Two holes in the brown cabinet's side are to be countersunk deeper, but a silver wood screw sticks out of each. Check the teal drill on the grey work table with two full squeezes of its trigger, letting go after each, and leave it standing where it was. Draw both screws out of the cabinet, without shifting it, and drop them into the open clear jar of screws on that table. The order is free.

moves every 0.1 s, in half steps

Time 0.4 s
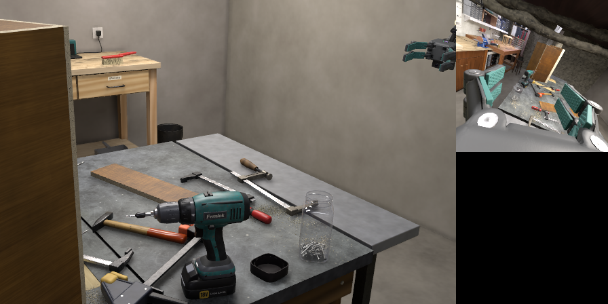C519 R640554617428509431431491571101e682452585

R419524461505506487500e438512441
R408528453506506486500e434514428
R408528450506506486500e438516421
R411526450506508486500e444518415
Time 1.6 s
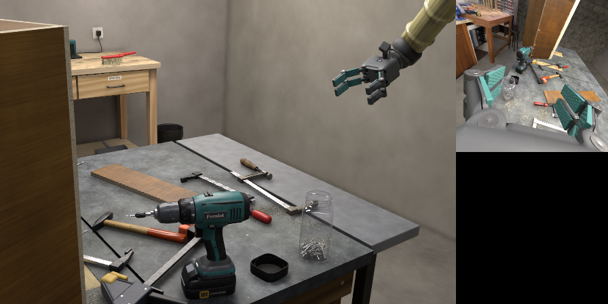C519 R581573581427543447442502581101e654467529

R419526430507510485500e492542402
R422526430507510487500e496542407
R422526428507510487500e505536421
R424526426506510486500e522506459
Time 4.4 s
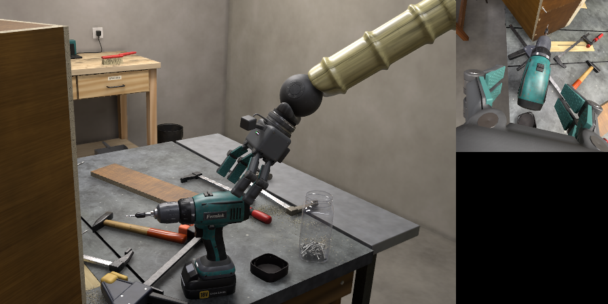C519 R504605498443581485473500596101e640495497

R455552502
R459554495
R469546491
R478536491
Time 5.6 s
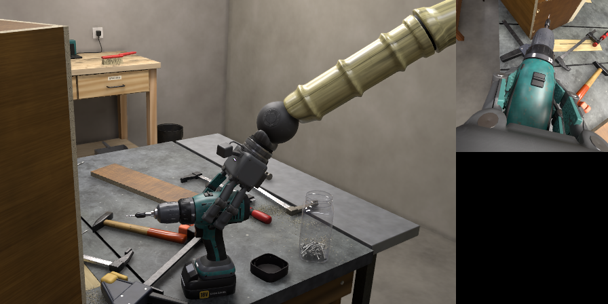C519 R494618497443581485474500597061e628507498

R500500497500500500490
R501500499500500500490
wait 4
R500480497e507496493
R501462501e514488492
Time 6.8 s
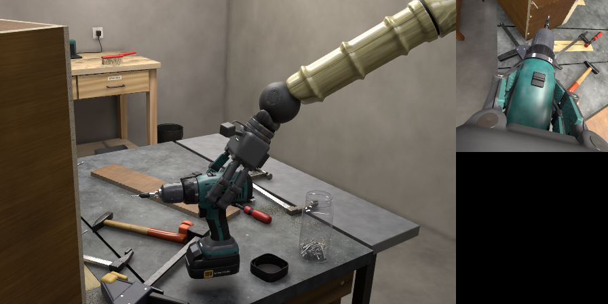C519 R496608506444581485474500597060e631500502

R524488580e494458566
R521490580e493462568
R524488580499500501500e493464571
R525488573e496468568
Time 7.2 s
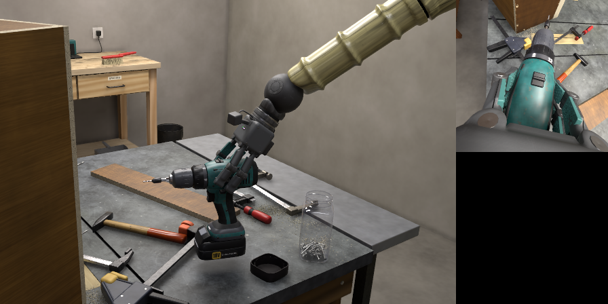C519 R500609524444581485474500597060e630492517

R521494557e495478555
R515504536
R508510517
R507512507
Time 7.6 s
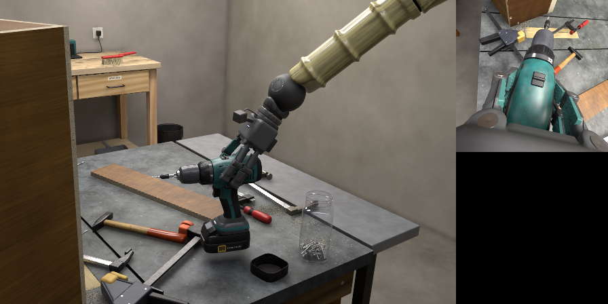C519 R502611533444581485474500597060e628489526

R507512504
R507512504
R506512500
R506510497
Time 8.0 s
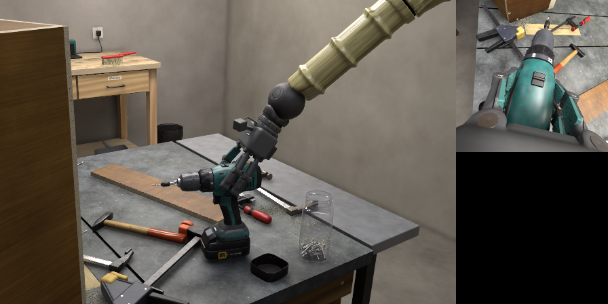C519 R503617534444581485474500597060e625491530

R504502499
R506492500
hold
hold
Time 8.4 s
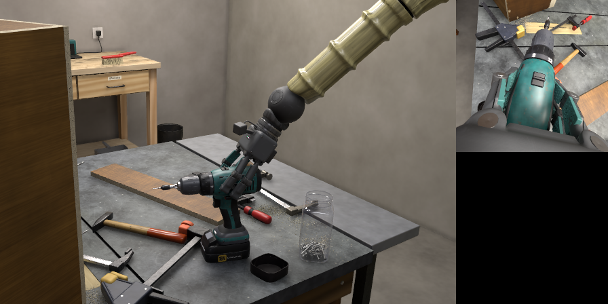C519 R503618534444581484474500597060e624491532

hold
hold
R503498500500500500536
hold
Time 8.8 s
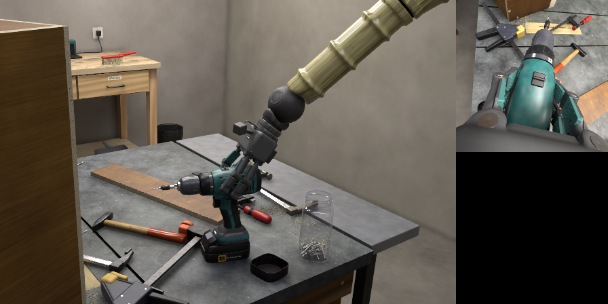C519 R503618534444581485474500597064e624491531

hold
hold
hold
hold
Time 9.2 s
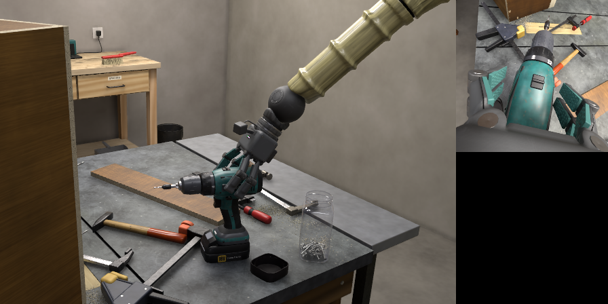C519 R503618534444581485474500597097e624491531

R504488499
R511470500
R520444503
R525420506
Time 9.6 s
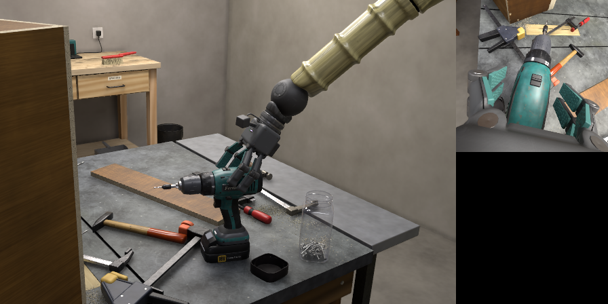C519 R505612535444581485474500597097e628488530

R522416512499496501500
R509432521496488504500e526460542
R498458530491480505500
R487484532487472507500
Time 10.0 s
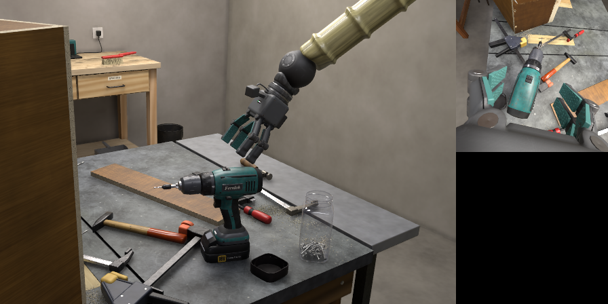C519 R508597539443579477466502594097e635479538

R481498532486468508500
R478502532486466508500
R478504532486466508500
R478506532484466510500
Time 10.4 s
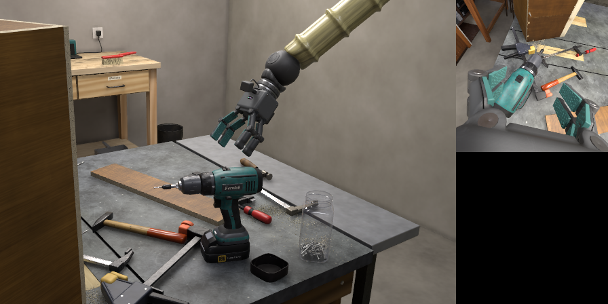C519 R503598545447572455443509582097e628482567

R481508532484466510500
R482510528484466510500
R484512524486468508500
R485514519486468508500
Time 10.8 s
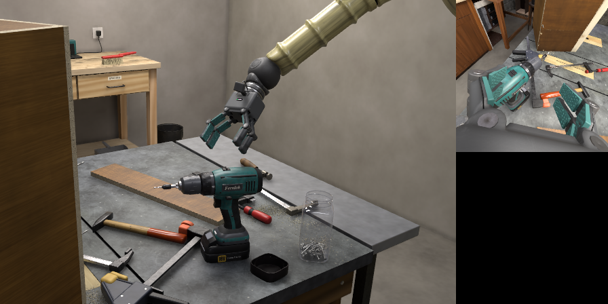C519 R499600552457563436424513563097e621493586

R488516520486466508500
R490520518484466510500
R491524517484468510500
R493526513486468508500
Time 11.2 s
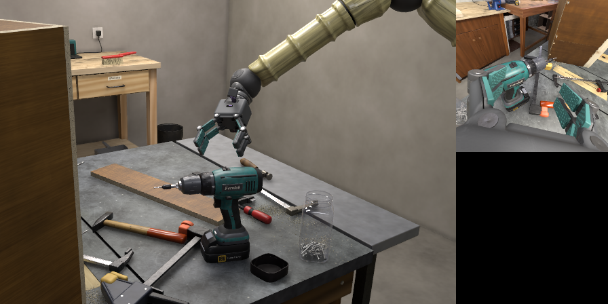C519 R496605556472553420409513540097e613509598

R494528508486468508500
R496532507486468508500
R498536507484468510500
R500540506483466508500
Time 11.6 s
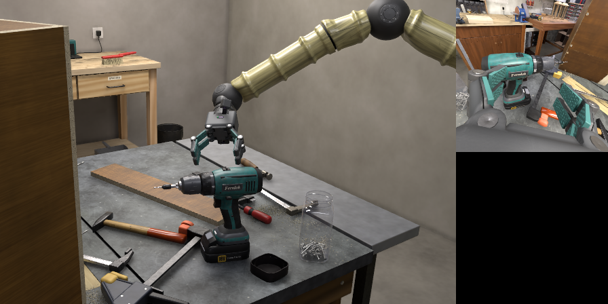C519 R495612558491543410402510515097e604528601

R500542503484468507500
R501544499486470508500
R504542496486470508500
R504538496486472508500
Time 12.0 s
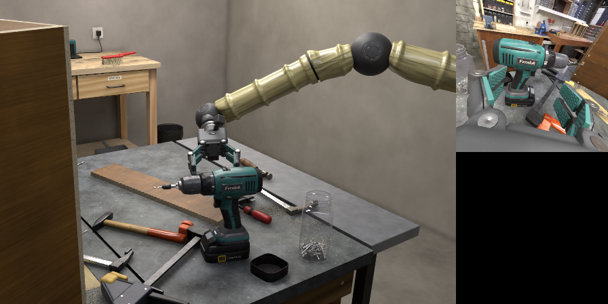C519 R495622559512533406401505489097e597553598

R504532496487474507500
R503526497491480505500
R503516497494488503500
R504504496
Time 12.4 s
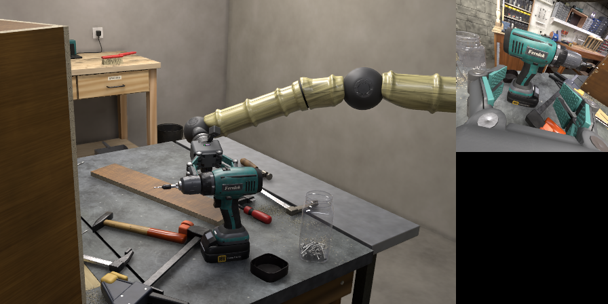C519 R495628559525528407403500474097e593573593

hold
hold
hold
hold
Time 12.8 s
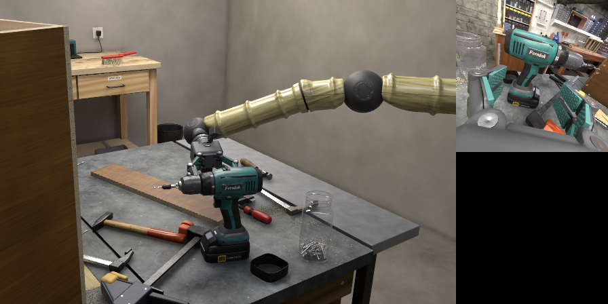C519 R495628559525527407403500474097e593574593

hold
R503496497
hold
hold
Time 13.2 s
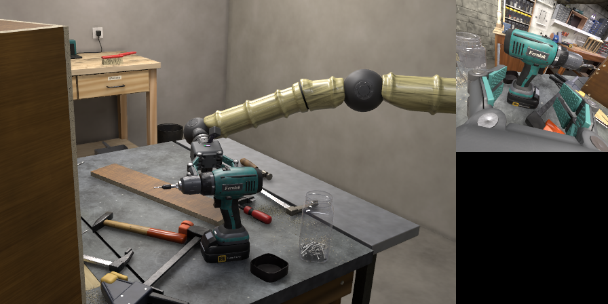C519 R496627559525527407403500474097e593573593

hold
R505506487494500500500
R510514473487500498500
R516522459482498495500
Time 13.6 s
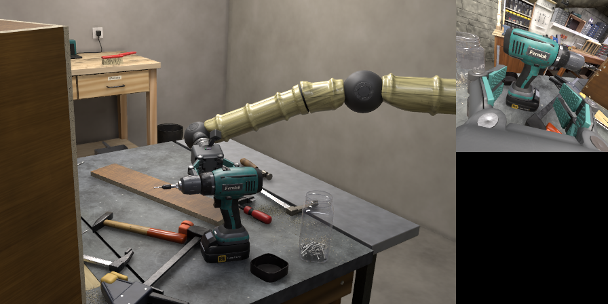C519 R497629556525523406403500474097e593574592

R518524449482498495500
R520522440489498497500
R521514435
R521508433500500500500
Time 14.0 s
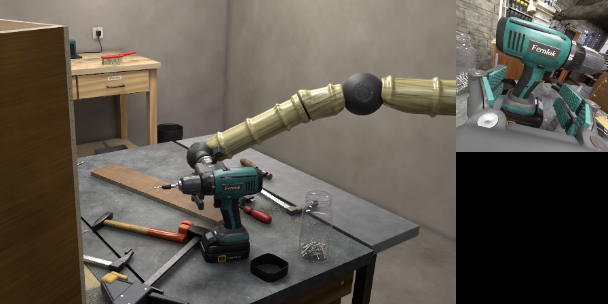C519 R501634544527514405404500472097e593574589

R518506435e496462476
R515506449
R511504462
R507504482
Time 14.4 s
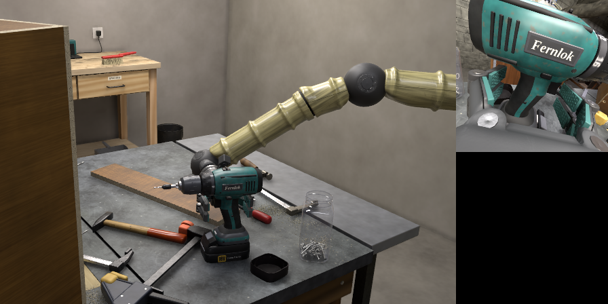C519 R504636532527514405404500473097e592568586

R503498494
hold
hold
R501500499500500500460
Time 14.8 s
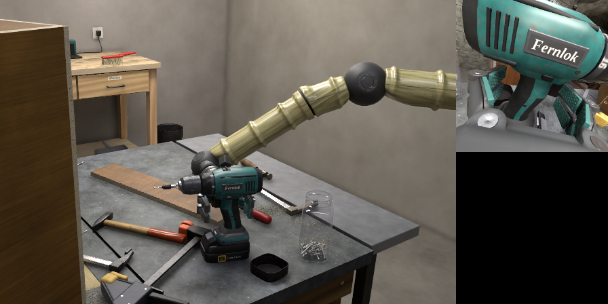C519 R504636531527514405404500472097e592567585

R501498499500500500460
R500498500500500500460
R500498500500500500460
R501500499500500500490
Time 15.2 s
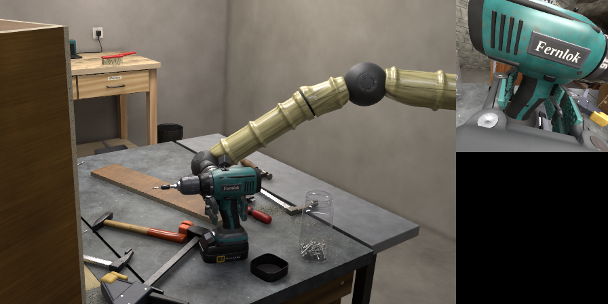C519 R504636532527514405404501473060e592567585

R501500499500500503490
R501500499498500504490
R501500499498500504490
hold
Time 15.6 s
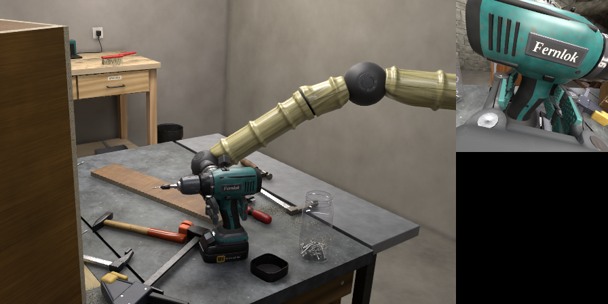C519 R504636532527514405404503473059e592567585

hold
R501502499498500507500
hold
hold
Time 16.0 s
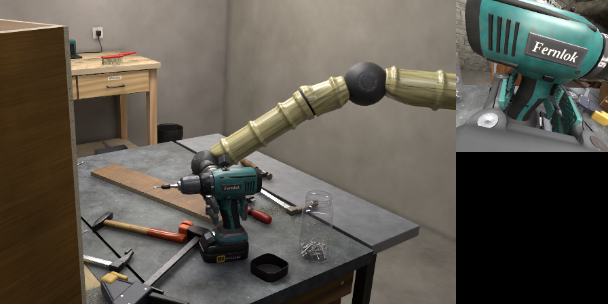C519 R504636532527514405404503473058e592567585

hold
hold
hold
hold
